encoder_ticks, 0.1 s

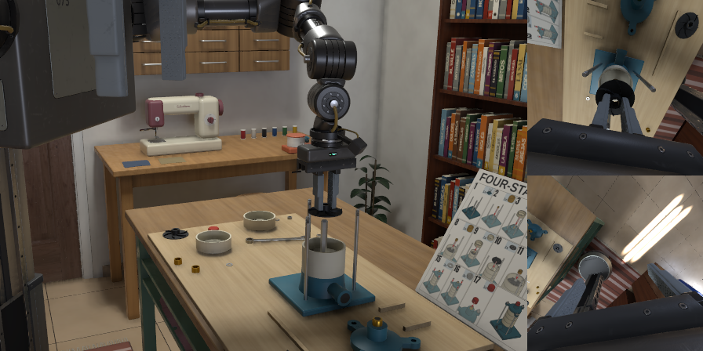R joints -19 135 28 111 -73 39 137, 425 -434 537, 0 0 -100, 0 -100 0, 110. L joints 95 34 -116 105 -67 -3 -74, 495 259 217, 0 0 -100, -81 -59 -1, 19. Torso joints 932. Base. Camera 622 -880 579, -21 94 -26, 98 22 0
1828,3587,2368,3315,1216,2494,3601,110,3125,2437,729,3248,1290,2018,1208,19,932,0,0,2048

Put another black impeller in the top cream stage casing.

1830,3585,2367,3317,1215,2493,3601,110,3113,2436,727,3242,1298,2009,1203,18,932,0,0,2048
